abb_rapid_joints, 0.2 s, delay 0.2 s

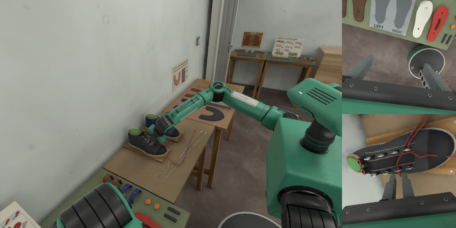R joints 102 19 -110 82 71 -64 165, 763 -64 107, 54 -3 -84, -84 6 -54, 13. L joints 165 70 -139 95 113 -112 19, 455 533 368, 0 0 -100, 0 -100 0, 110. Torso joints 534. Base. Camera 314 599 817, 35 -76 -54, -91 -41 -2
T_ROB_R: MoveAbsJ [102.0,18.6,-109.9,82.0,71.0,-63.8,165.5], vmax, fine, tool0;
T_ROB_R: g_MoveTo 13.4;
T_ROB_L: MoveAbsJ [165.1,70.3,-139.1,94.6,112.6,-111.8,18.6], vmax, fine, tool0;
T_ROB_L: g_MoveTo 110.0;
Set_torso [534.5];
Set_base [0.0,0.0,0.0];

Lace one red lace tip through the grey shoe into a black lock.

T_ROB_R: MoveAbsJ [101.8,13.2,-112.5,77.4,70.0,-69.6,163.9], vmax, fine, tool0;
Set_base [0.0,-0.2,0.0];
